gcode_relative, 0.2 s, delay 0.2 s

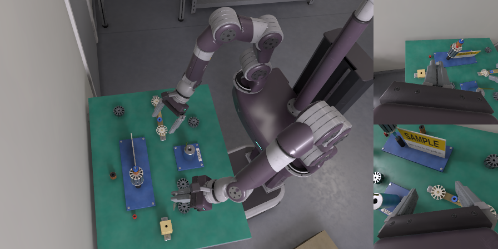R 430 -197 79, 60 21 -77, 34 -94 0, 94. L 531 154 236, 67 -37 -65, -49 -87 0, 7. Base. Camera 696 417 1225, -26 -43 -86, -91 40 8

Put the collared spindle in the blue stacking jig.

T1 G91 G1 X-0.4 Y-0.2 Z0.1
T2 G91 G1 X-20.9 Y-16.1 Z1.3 A-0.1 B-0.2 C-6.4 S0.0
